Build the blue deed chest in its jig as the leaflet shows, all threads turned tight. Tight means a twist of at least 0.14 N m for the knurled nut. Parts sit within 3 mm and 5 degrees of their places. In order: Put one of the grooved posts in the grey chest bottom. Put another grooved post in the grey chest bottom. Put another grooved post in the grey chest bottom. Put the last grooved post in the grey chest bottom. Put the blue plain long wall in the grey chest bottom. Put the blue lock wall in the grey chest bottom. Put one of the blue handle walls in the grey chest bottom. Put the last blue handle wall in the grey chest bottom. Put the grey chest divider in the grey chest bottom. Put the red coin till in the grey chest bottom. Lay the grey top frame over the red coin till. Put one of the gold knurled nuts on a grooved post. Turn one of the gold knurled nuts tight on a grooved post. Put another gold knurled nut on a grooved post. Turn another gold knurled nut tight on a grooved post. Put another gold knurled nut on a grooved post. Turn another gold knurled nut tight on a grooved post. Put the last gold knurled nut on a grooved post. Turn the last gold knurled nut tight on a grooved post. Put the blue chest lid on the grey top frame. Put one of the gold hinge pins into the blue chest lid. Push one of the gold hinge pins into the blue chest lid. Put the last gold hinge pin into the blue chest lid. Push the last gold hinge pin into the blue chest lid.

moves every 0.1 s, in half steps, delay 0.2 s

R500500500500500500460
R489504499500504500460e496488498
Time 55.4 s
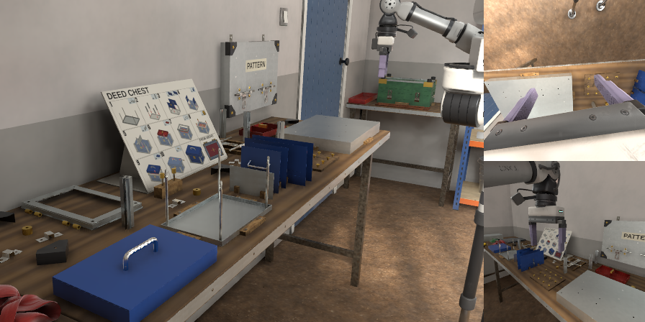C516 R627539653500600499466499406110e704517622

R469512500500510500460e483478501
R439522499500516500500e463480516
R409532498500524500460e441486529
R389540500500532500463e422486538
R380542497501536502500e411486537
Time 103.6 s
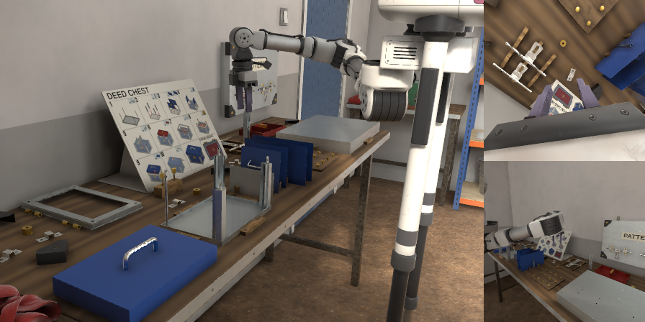C516 R509568634507600503544500410048e595522645

R509506634500514503500e504518505
R509506634500514506500e495516504
R509504634500516506500e483512501
R508504627501514504500e467510502
R505504611501512502500e461510497
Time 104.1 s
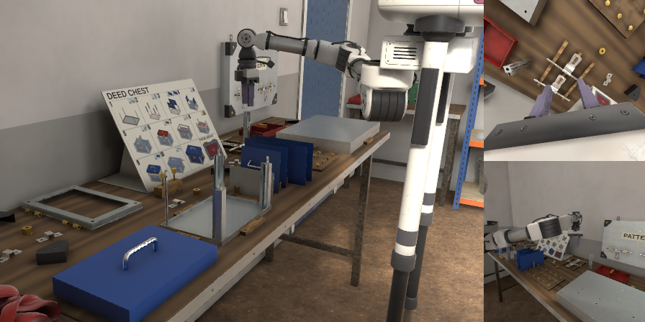C516 R511570671502600500531499405048e595527646

R504504588501510502500e462508496
R502504561501506502500e468506496
R500502537501504502500e480502496
R497500515
hold
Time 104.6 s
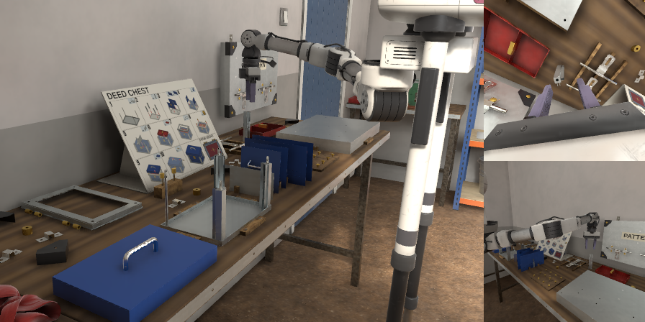C516 R513571696500600500522499402048e586529645

R497500500
hold
R496508498
R490526498498498501500
R489544499498496501500
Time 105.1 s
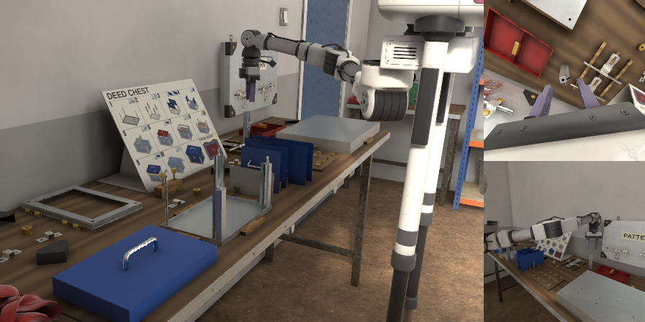C516 R513571697500600500521500402048e586529645

R492556499
R497558500
R500554500
R500546500
R500536500e503512503
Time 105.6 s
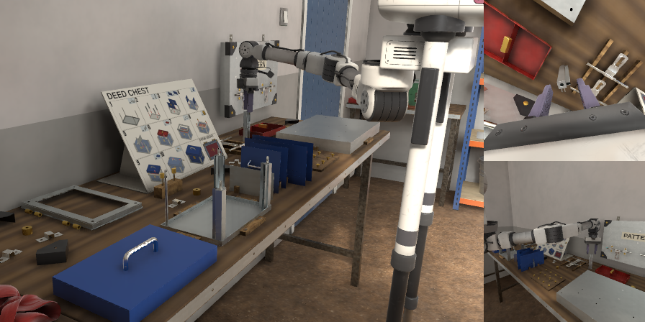C516 R511584697500600499523499403048e586537647

R500524500
hold
R500502500
hold
hold
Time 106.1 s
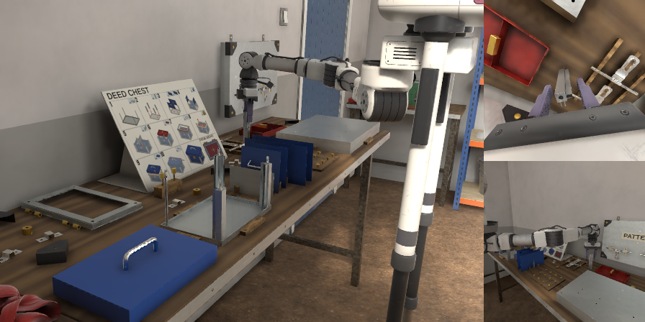C516 R511591697499600499523500403048e587539647

R500500500500500500460
R500500500500500500460
R500500500500500500460
R500500500500500500460
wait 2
R500492500
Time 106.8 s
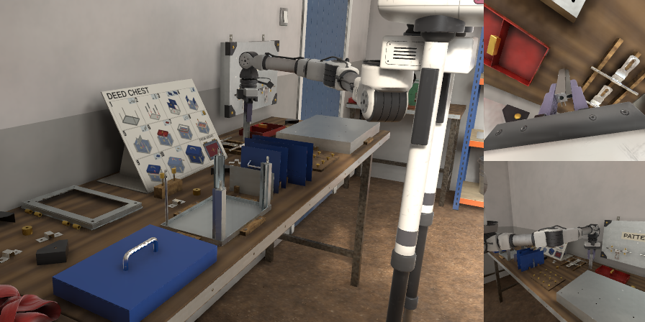C516 R511591697499600499523500403025e587539647

R500474500
R499456498
R498448491500496500500
R495450473500490500500
R488456442500482500500e520472499
R481462413500472500500e526472499
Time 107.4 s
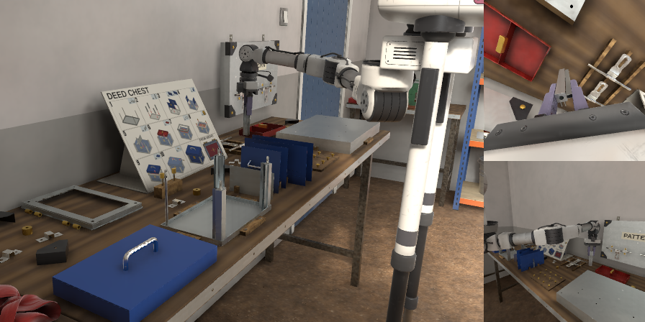C516 R511582695499600499525500403025e587534646

R476468392500464500500e526480499
R474474383500460500500e516488500
R473480379500460500500e509486498
R473482376499460498500e497488497
R473482376499460498500e489490496
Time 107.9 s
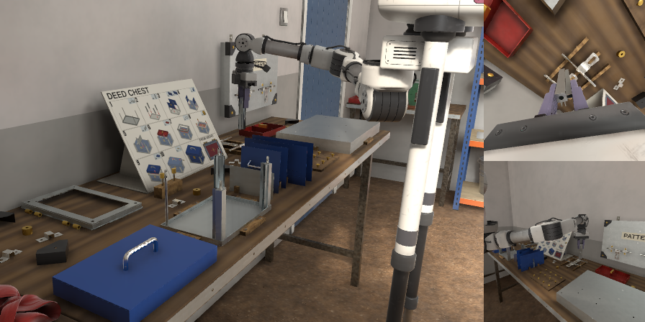C516 R505573669499600501553501415025e593528646

R473482376497458500500e480492496
R473482376498458501500e474490494
R472482374500460500500e464490491
R472484377500460500500e454490489
R473484379499460498500e449488486
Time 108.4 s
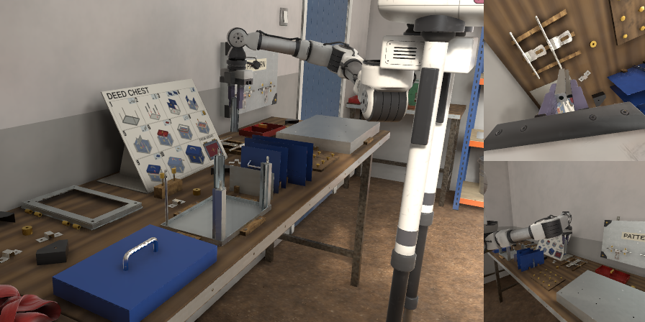C516 R499568636499600500581501441025e587525645

R474482377499460498500e443488483
R473482376500460500500e438490479
R472484377498460501500e433488473
R473484379498460501500e432488469
R474482377500460500500e426490463
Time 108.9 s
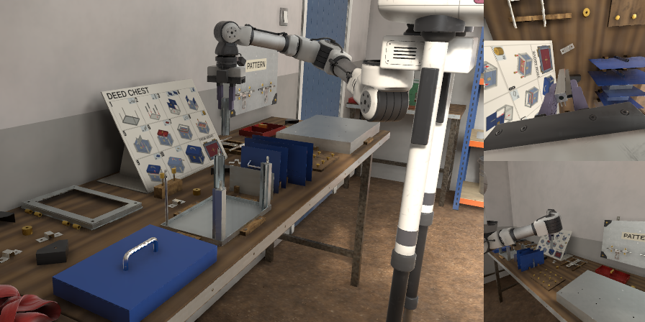C516 R492563602500600501597500475025e570522639

R473482379500460500500e420492455
R473484379499460498500e419492448
R473484379499460498500e421488441
R474482377500460500500e423488434
R474482377500460503500e426490429
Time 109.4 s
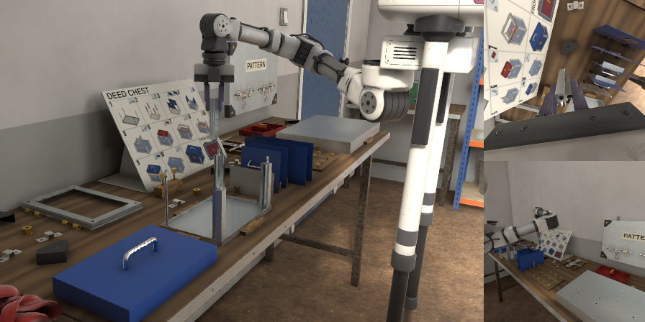C516 R485559569501600500599499513025e549519626

R473484379498460501500e430492421
R473484379500460500500e432494414
R474484377500460500500e437494407
R474482377500460500500e443494402
R474484380500460500500e450498398
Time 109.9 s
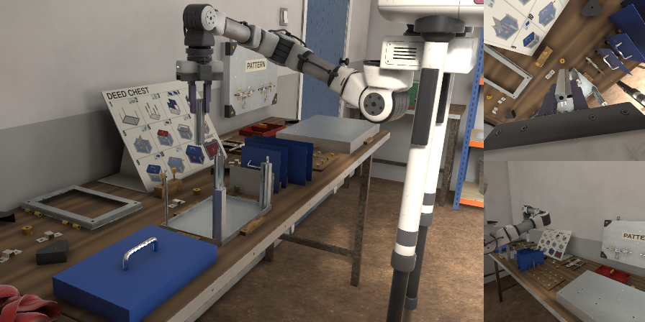C516 R478554535500600500587499549025e529517603

R474486380498460501500e455500391
R473490379498460501500e464500386
R475494385501462502500e472500384
R477500399501468502500e481504395
R482508421498474501500e488510421
